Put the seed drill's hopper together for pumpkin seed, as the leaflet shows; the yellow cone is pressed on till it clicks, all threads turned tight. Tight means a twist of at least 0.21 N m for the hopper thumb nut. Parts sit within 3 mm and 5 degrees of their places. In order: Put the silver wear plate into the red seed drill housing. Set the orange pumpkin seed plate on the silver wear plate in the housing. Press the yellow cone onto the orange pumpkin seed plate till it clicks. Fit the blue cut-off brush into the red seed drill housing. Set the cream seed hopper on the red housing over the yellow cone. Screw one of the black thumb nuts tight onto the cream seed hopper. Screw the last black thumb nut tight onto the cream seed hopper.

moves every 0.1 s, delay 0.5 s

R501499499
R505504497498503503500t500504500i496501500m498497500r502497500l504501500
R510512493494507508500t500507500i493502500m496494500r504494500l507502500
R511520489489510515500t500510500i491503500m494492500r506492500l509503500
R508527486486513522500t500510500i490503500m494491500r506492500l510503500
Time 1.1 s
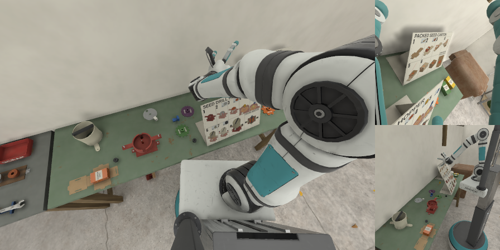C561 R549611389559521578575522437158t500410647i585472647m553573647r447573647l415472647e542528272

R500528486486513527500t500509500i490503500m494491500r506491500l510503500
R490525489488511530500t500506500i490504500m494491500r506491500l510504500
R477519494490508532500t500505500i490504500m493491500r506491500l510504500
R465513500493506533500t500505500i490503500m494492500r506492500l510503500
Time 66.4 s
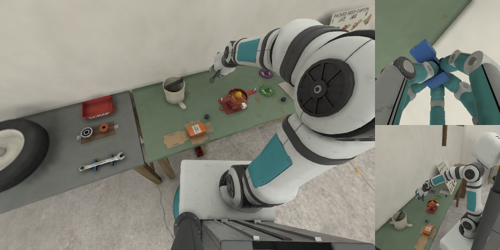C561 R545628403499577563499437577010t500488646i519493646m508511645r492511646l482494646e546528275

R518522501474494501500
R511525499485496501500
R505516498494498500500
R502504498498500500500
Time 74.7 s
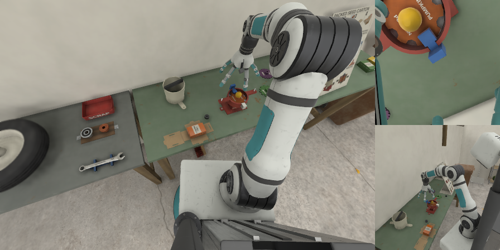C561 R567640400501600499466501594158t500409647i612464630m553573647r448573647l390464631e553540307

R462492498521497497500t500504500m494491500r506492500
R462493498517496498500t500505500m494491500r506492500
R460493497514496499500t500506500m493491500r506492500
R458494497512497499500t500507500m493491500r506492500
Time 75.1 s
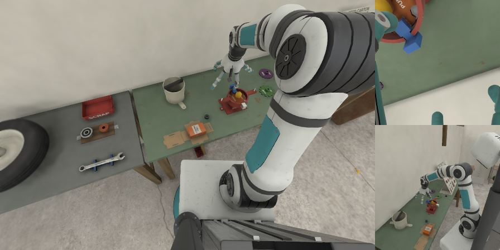C561 R553637401510595531461475589139t500424647i613463629m546563647r454563647l387464629e548533293

R453493498508497498500t500508500m493491500r506492500
R447493499504497498500t500508500m493491500r506491500
R444494500499497496500t500508500m493491500r507491500
R444495500493498495500t500508500m493490500r507491500
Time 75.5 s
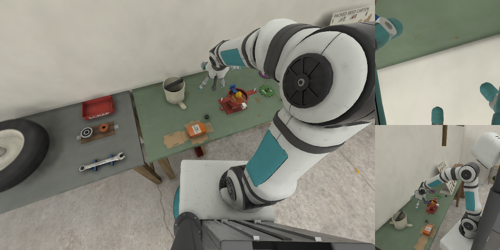C561 R536633401511581558455452575119t500430647i613463629m539553647r461554647l387464629e544529280

R445495500487500492500t500508500m493490500r507490500
R446497500481502489500t500509499m493490499r507490499
R450502501479503487500t500510499m493490499r507490499
R457507501479503487500t500511500m493491500r507490500
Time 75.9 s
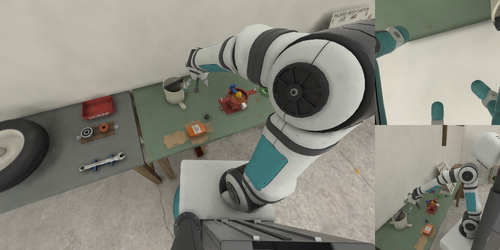C561 R513631401511574566450447568096t500439647i613463629m531542647r468544647l387464629e540529279

R465510501481504488500t500511500m497496500r506492500
R480518502488503492500t500511500m497496500r503496500
R494524502494501496500t500511500r502497500
R502515501t500501499r502498499
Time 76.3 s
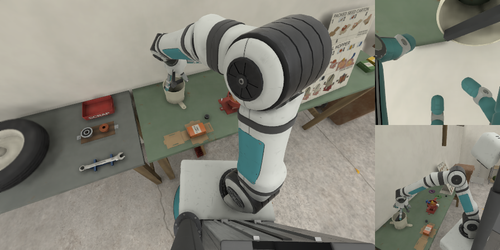C561 R489629401523585548445471578071t500449647i613463629m523531647r476533647l387464629e529534290

R502504500t500507497i498501502m495493497r506492497l502500502
R501499499501500500500t500502500i500500499m500499500r501499500l500499500
R501499499i500500499m501501500l500500499
Rt500501502i501500499
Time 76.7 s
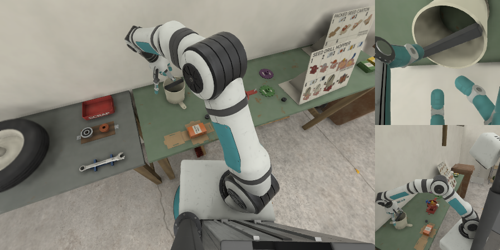C561 R477637401538589526446499584050t500463646i613463629m518525647r482525647l387464629e513548306

R502500500t500503501m500501501r500500501l499500499
R504508501t500504500i501500500r500499500
R506517501t500504498i499500501m497496499r503495498l498499498
R507521502500499499500t500501500i499500500m500499500r500499500l497499497
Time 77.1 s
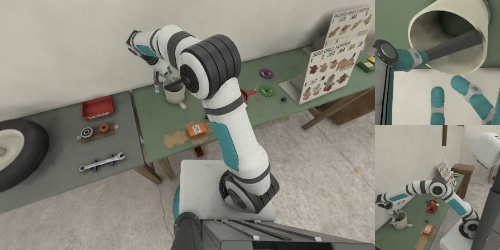C561 R477640401539589525446500584039t500469645i611464630m515521645r485521646l388463630e511550309

R506521502t500501500i499500500l497499497
R505519501t500500501i501500499m501501501r499502501
R505515500
R503509500l497499497
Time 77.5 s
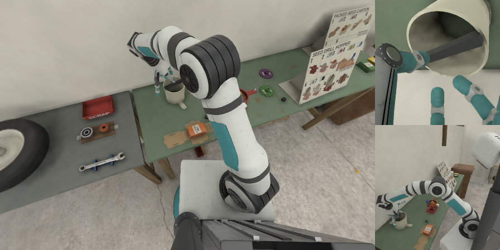C561 R478642402539589525446500584040t500472647i613463629m516523647r484522647l390464632e511550309

hold
hold
hold
hold
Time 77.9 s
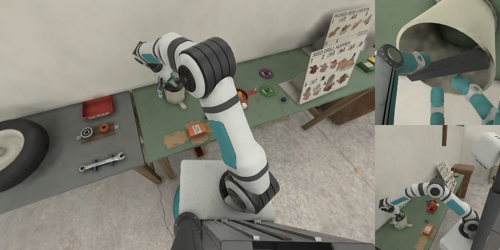C561 R480652403540588525445501584038t500473646i612464629m516522647r484521647l389464631e510553312

hold
R502498499
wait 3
Rt500503500m497497500r502497500l499500499
Rt500505500m496495500r503496500
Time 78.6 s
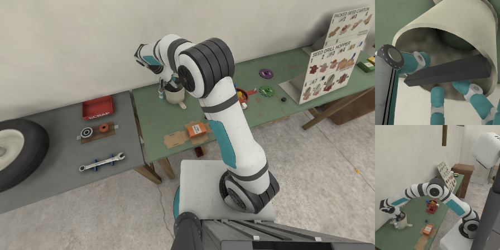C561 R481653403540588525445500584038t500473646i613464629m516522647r484522647l389464630e510554312

Rr503495500
Rt500505500m496495499r503495499
Rt500505500m496495499r503495499
Rt500505500m497495500r503496500
Rt500505500m497496500r503497500
Rt500505500m497496500r503497500
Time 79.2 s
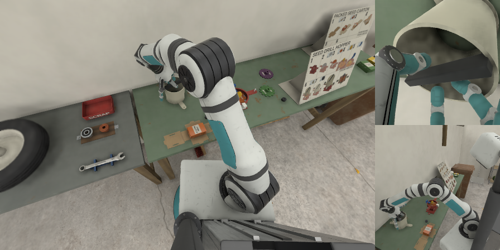C561 R481653403540588525445500584033t500475647i613464629m515520647r485520647l389464631e510553312

Rt500505500m497495500r503496500
Rt500501500m498497500r503496500
Rt500501499m499498499r500499500
Rt500515491i497501503m492488491r507490492l499500499
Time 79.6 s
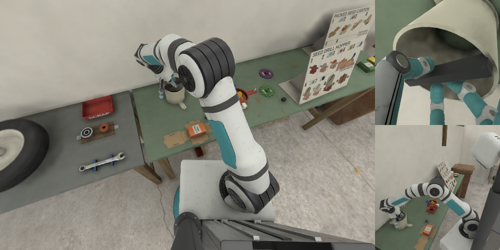C561 R481653403540588525445500584020t500481647i613464629m510515647r489515646l390464632e510553312

R501499499t500529479i495501505m485479481r514480482l502500501
Rt500537469i494502505m480472473r519474474l505501504
R501489499t500535470i494502505r517475476l506502505
R501474499i494502505m482473475r516475477l504502503
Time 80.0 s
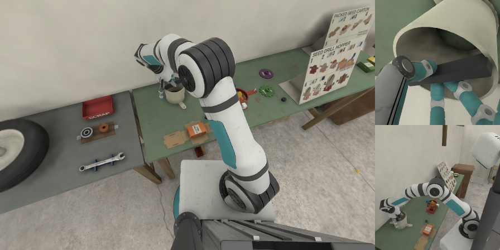C561 R481653403540588526445500584014t500484647i613464629m508512648r492512647l390464632e510553312

R508462497500497501500i494502505l503501502
R520459494500492501500t500533472i494502504r516474477
R532462492499488501500i494502504m483472475
R539468491499485501500i495502504l498499499
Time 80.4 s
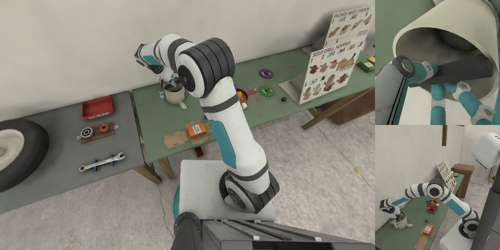C561 R481653403540588525445501584009t500487646i608465634m506510646r494511645l395466636e510553312

R542472490499483501500i493502504
R544474490500483500500i495501503r515474477
R545476490500483500500i499500500l499500499
R545478489499482500500i499500501
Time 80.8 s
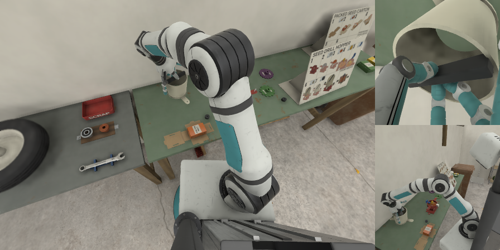C561 R486638402537589529439500579009t500487645i601467639m506511646r494511645l402468642e516546306

R546479489499482500500i498501501l501501501
R547481489499481500500m484472475l503501502
R548483489499481500500i500500499
R549485489500481500500i499500500l501500500
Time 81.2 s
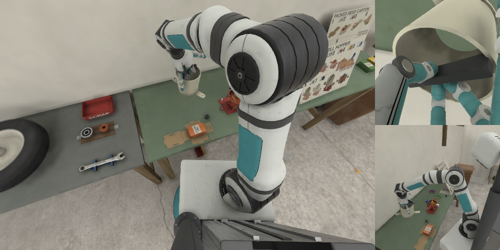C561 R504626398527589536421500561008t500487645i594469643m506510646r494511645l401467640e530535293

R549487490501481500500i498501501
R548489490501481499500i496501502r514474477l501500500
R547492489501482499500l503501502
R546496489500482499500r514473477l505502502
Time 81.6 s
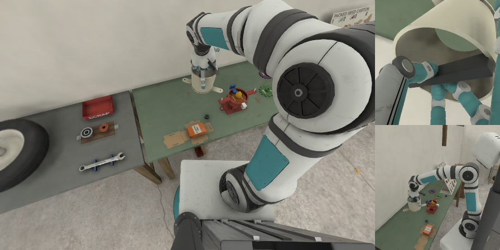C561 R524618394516590541407500536008t500487645i593470644m506510646r494511645l402468641e541529278

R546499490500482499500
R546502491501482499500
R544505491501482500500m484471474l503501501
R537511492501485500500
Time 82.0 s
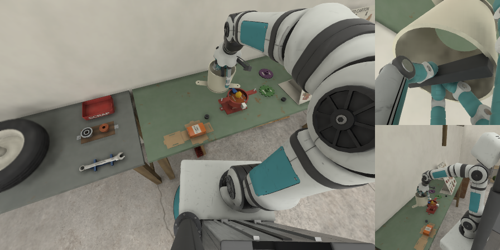C561 R544614390503589545400499509008t500487645i591470645m506510646r494510645l404469642e546527266

R528515493502489499500
R515511496501494499500
R505503498
hold
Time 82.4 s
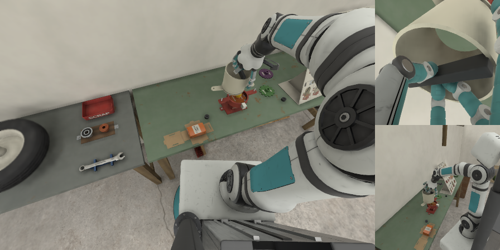C561 R563614386491589545402500482008t500487645i590471645m506510646r494510645l408470644e547527263

hold
Rm485471474r513473477
hold
R500499499500499500500
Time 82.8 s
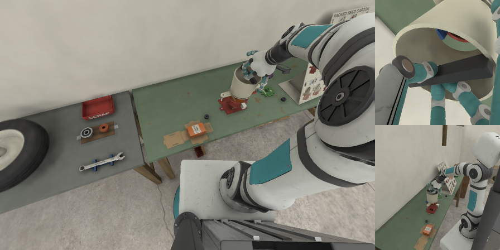C561 R573619384485588544405500469008t500487645i590471645m506510646r494510645l410471644e548527267

hold
hold
R501500499
R500501500
R500503500
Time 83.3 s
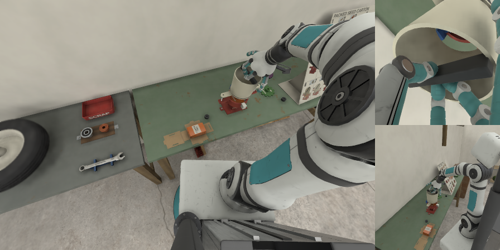C561 R573619384486588544405500469008t500487645i590471645m506510646r494510645l410471644e549527267

R500504500
R501504499t500534471m486470474
R501504499
R500504499
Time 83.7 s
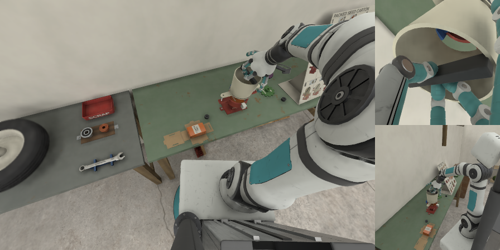C561 R573620384485589544405500468008t500487645i590471645m506510646r494510645l410471644e549527267

R500504499
R501504499
R501504499
R501504499m486470475r512473478
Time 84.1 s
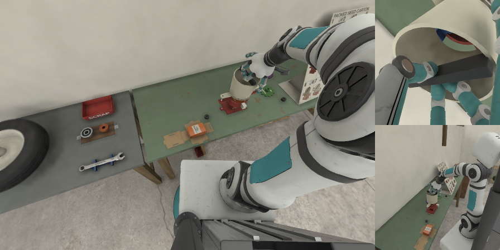C561 R573622384485588544405500468008t500487645i590471645m507510646r494510645l410471644e549527268

R500504499
R500504499
R500504499
R501504499
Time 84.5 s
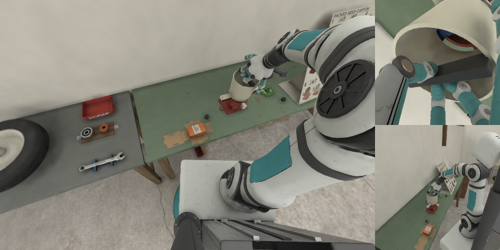C561 R573624384485588544405500468008t500487645i590471645m507510646r494510645l410471644e549527269

R501504499
R501504499
R500504499
R500504499
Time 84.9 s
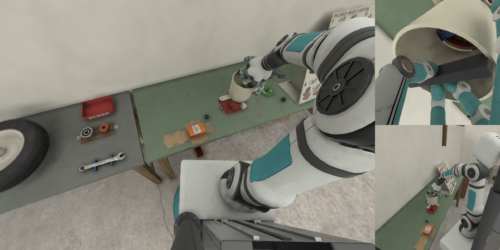C561 R572627384485589544405500468008t500487646i590471645m507510646r494510645l410471644e550527270

R501502499
R501500499
Rm487470475r511472478
hold
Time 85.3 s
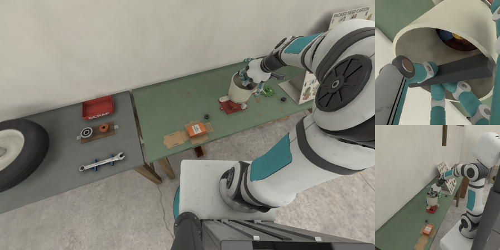C561 R572629384485588544405500468008t500487646i590471645m507510646r494510645l410471644e550528271

Rt500528478m487476480r511478483
Rt500512493m496490494r504491495
Rt500499500m500500501r500501500
R501499499m501500500
R501499499m501500500r500501500
R501498499t500500499m501500499r500500499
R501495498t500498499i502500499m502502499r498501499l498499499
R502482495t500494499i508498496m505506499r495505499l492497496
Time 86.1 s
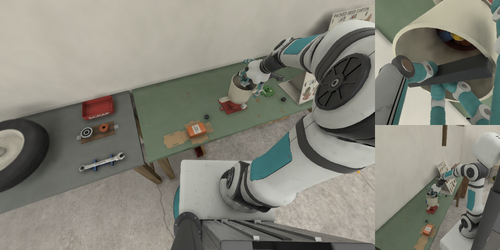C561 R572630384485588544405500468010t500486646i590471645m507511646r493511645l410471644e550528272

R505470492501502500500t500489500i513496492m508510499r491510500l485495491
R516472493504513502500t500488501i515495490m508511501r491511502l484495490
R528483497508525506500i513496491m506508501l486495490
R536497502510532509500i510496492l490497492
R539506505511535510500i508497494l494498495
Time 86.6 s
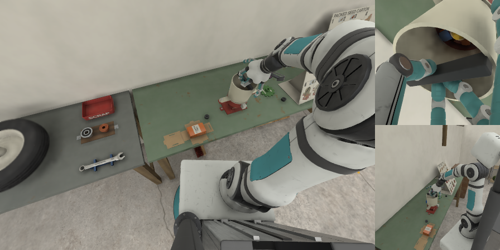C561 R573629384485589544405500468014t500484646i590471645m508512646r492513645l410471644e550528271

R540512508510536512500l496499497
R541516509508535514500i503499497
R543521510506535515500
R544523512504534516500i501500499
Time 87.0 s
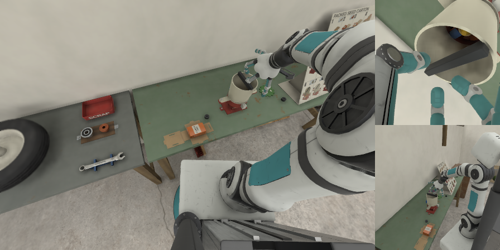C561 R579619382491585552401498487040t500472646i605466636m516523646r484523646l394466635e548527263

R543524513502533517500
R541525512499531517500
R536524511496527516500
R531522510494523515500
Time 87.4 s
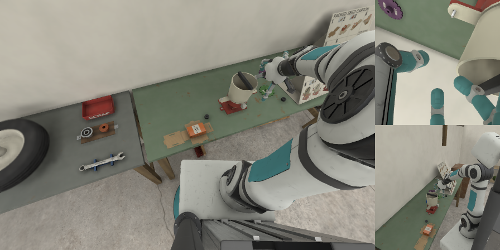C561 R597623386507577564410478537043t500470646i612463630m517524646r482524647l387463629e550527267

R528520509492521514500
R529522510489522515500
R531527512485523517500
R532531511483523517500
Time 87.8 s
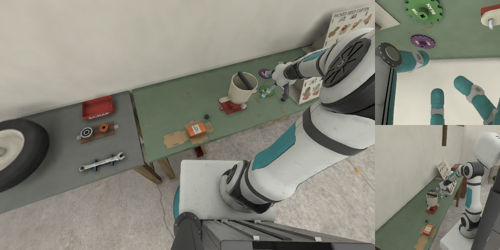C561 R616634391519578559446458573043t500470646i613463629m517524646r482524647l387463629e559530281

R531532509484522515500
R529532505487518511500
R524531499491511507500
R516526495496505503500
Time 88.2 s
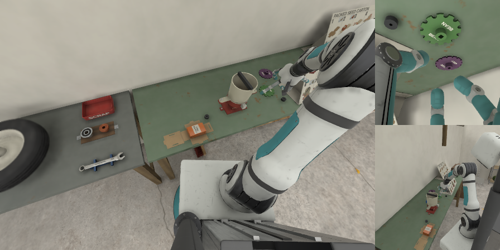C561 R629644395517589542483460590043t500470646i613463629m517524646r482524647l387463629e570537295

R508514496
hold
hold
hold
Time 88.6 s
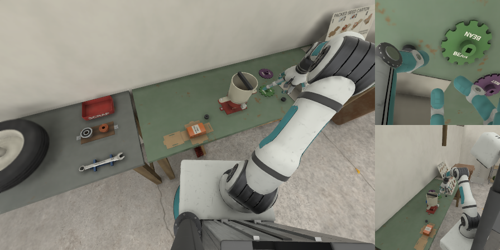C561 R642659398504599516520483597043t500470646i613463629m517524646r482524647l387463629e584555313

hold
R499499499500501500500
R498498499
hold
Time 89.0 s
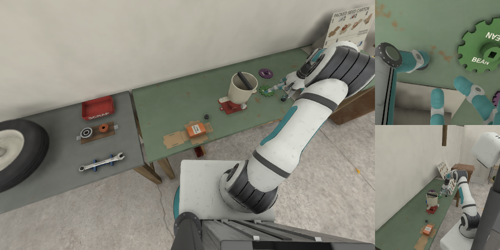C561 R647667397502599512525488596043t500470646i613463629m517524646r482524647l387463629e589561316

hold
hold
R500492502500499499500
R500487504
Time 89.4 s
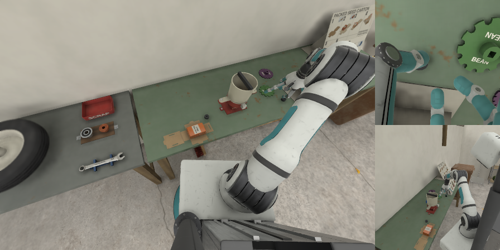C561 R647667397502599512526488596043t500470646i613463629m517524646r482524647l387463629e589561316

R499495503
R499506500
R500507499
hold
hold
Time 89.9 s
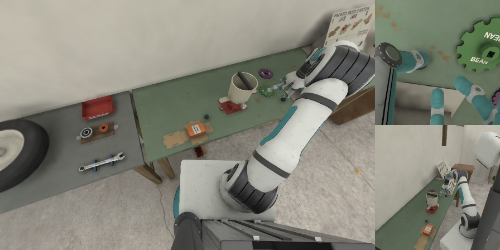C561 R647665397503599512525488596043t500470646i613463629m517524646r482524647l387463629e588560316

hold
R499500499
R499500498499500500500
hold
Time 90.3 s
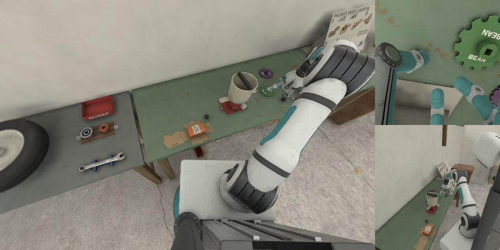C561 R647666398503599512525488596043t500470646i613463629m517524646r482524647l387463629e588561316

hold
hold
R500499500501501500500
hold
hold
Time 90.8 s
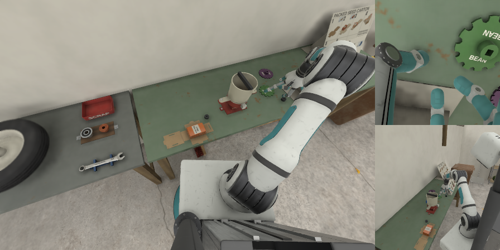C561 R647666398503599512525488596043t500470646i613463629m517524646r482524647l387463629e589561317

hold
R504508496500499500500t500501500m500499500r501499500
R509517492t500506498i498501502m497495498r504495498l501500501
R511520491500499500500t500501500i500500501m500499500r501499500l500500499
R510518492t500505498i499500501m498496498r503496498l501500500
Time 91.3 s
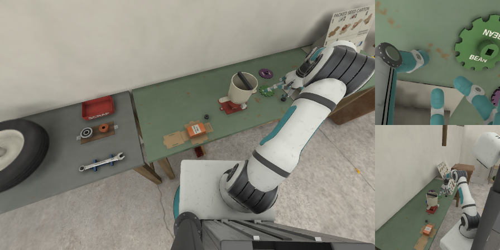C561 R647666398503599512526488596043t500470646i613463629m517524646r482524647l387463629e589561317

R508518493500499499500t500498501i501500499m501501501r499501501l499500499
R507515495l496499496
R504508496l496499496
Ri503499497
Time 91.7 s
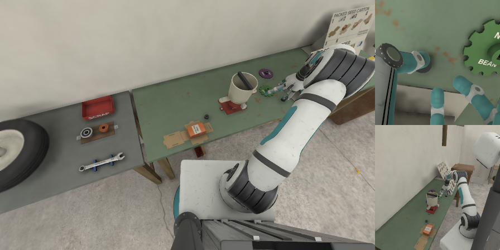C561 R649671396503599512525488596038t500473646i612464630m516522646r484522646l388463630e590563317

R499499499l497499497
Rl498499498
hold
Rl497499497
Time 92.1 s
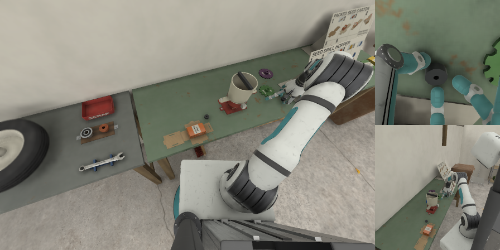C561 R653679394503599512524488596038t500473646i610464632m516522646r484522646l390464631e593567318

Rt500503500i502499498m498498500r502497500
Rt500504500m497497500r503496500l498499498
Rt500504500m497496500r503496500
Rt500504500m497496500r503496500
Rt500504500m497496500r503496500
Rt500504500m497496500r503496500
Rt500504500m497496500r503495499
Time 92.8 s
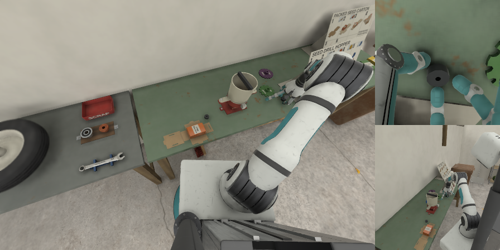C561 R653679394503599512523488596037t500474646i611464631m516522646r484521647l389464631e594567318

Rt500501500m499499500r501498499
Rt500505497i499500501m497496497r504495497
Rt500510494i496501503m495492494r506492494l503501502
Rt500513493i493502506m493491494r507490494l506502505
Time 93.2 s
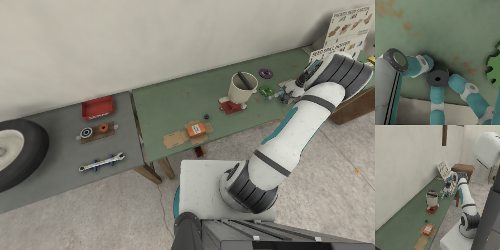C561 R653679394503599512523488596026t500479646i612464630m513518647r488517647l389464631e594567318

Rm494492495l508503506
R496491501i494502505l505502504
R489479505501499500500i494502505l503501502
R482471504504494496500i494502505
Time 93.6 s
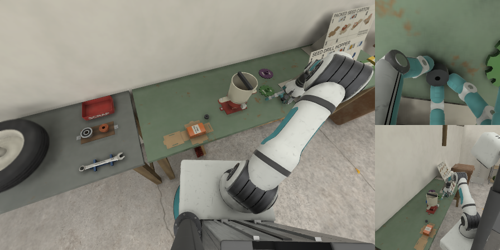C561 R653679394503599512523488596023t500479646i612464630m512516647r489515647l389464631e594567318

R476472498510486490500
R474475493515480484500
R473478491516476481500
R476482491513477481500
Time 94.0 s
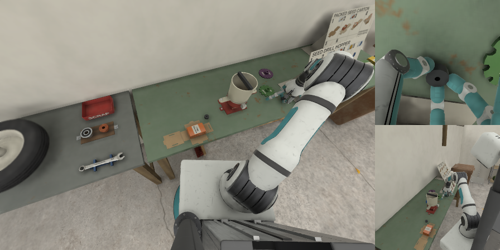C561 R652676394503599512523488596022t500480646i605466636m511515646r489515646l400468640e593566318

R482487493509482485500
R486490495506485488500
R487491497504486489500
R486490496502485488500
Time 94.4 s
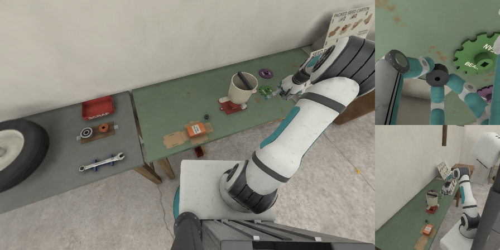C561 R642665395516594530497470595022t500480646i600467640m511515646r489515646l403469642e583551310

R485489497500483488500
R485487498499482488500
R484487499498480487500
R481485501494475486500
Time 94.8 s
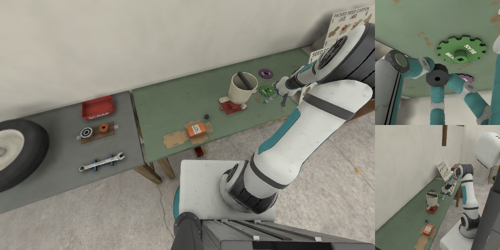C561 R635660393525584547464463586022t500480646i600467640m511515646r489515646l404469642e575541300

R478483503490470486500
R478483503486468487500
R479484503483469490500
R481486504480470495500
